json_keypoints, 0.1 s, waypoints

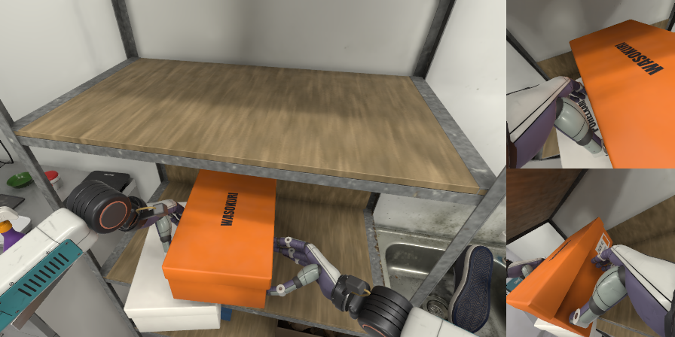R 446 -68 199, 13 96 -24, 99 -14 0, 93, tips 14 -11 121, 22 104 119, 4 106 123, -13 106 120, -28 101 98. L 522 132 203, -15 -35 -93, -99 11 12, 93, tips 14 10 122, 22 -104 118, 4 -105 123, -12 -106 119, -28 -102 98. Camera 113 -5 720, 78 -5 -62, -6 -100 0
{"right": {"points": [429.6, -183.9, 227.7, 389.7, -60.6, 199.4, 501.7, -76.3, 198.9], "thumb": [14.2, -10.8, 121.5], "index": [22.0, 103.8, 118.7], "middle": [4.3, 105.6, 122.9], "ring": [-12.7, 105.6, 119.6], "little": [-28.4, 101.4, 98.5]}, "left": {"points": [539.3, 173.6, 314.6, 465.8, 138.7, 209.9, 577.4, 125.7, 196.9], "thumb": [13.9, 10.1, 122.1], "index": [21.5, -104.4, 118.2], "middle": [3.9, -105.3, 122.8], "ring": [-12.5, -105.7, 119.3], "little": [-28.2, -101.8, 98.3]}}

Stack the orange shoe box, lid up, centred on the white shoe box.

{"right": {"points": [446.7, -107.2, 236.3, 412.0, 16.3, 209.2, 516.2, 0.6, 209.4], "thumb": [23.3, -5.2, 123.5], "index": [21.1, 103.7, 119.7], "middle": [6.6, 104.9, 123.6], "ring": [-12.7, 105.5, 119.6], "little": [-28.5, 100.9, 98.9]}, "left": {"points": [538.2, 237.8, 317.7, 470.5, 193.1, 214.7, 574.9, 186.3, 202.9], "thumb": [34.1, 11.9, 121.0], "index": [29.5, -89.9, 122.2], "middle": [4.0, -104.9, 122.9], "ring": [-12.6, -105.6, 119.4], "little": [-28.4, -101.5, 98.4]}}
